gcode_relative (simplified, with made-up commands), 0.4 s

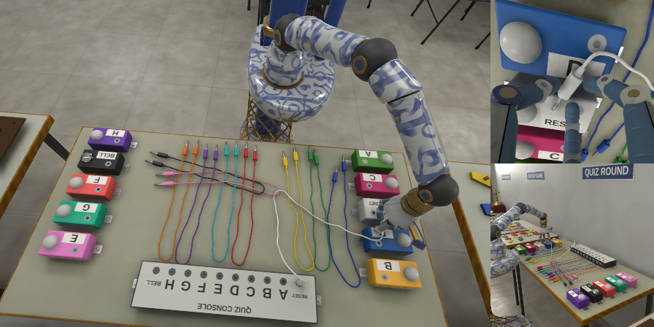R 589 323 69, 0 1 -100, -32 -95 -1, 30, tips 0 -23 147, 20 11 146, -20 11 147. Base. Camera 858 -105 844, -49 -1 -87, -8 100 3

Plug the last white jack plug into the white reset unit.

G91 G1 X-0.1 Y0.8 Z-6.0 A0.0 B-0.5 C0.0 S9.5
M100 (thumb) 0.0 12.5 0.0
M100 (index) -10.0 -5.5 -0.3
M100 (middle) 10.2 -5.9 -0.1
